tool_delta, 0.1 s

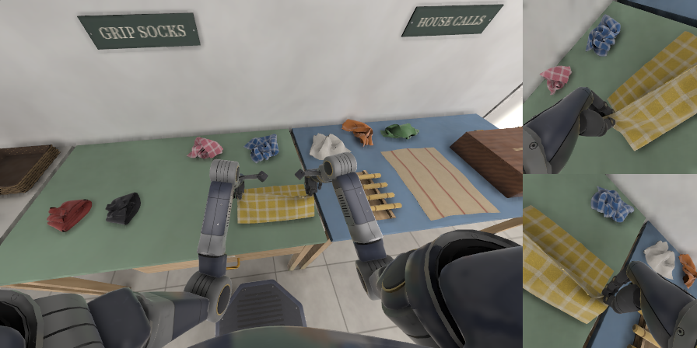R 193 599 375, 4 97 -24, -15 24 96, 0, tips 13 40 124, 21 50 126, 7 51 126, -13 47 122, -28 49 109. L -83 596 351, 0 97 -25, 1 -25 -97, 0, tips 14 -47 123, 22 -53 126, 2 -49 125, -13 -47 122, -28 -49 109. Base. Camera 1492, 0 79 61, 100 0 0

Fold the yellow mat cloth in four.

R498525509507501502500t506533483i498481491m499489494r500501500l500500500 L497474508493500498500t506471484i497522490m502508495r500500500l500500500 B500500500
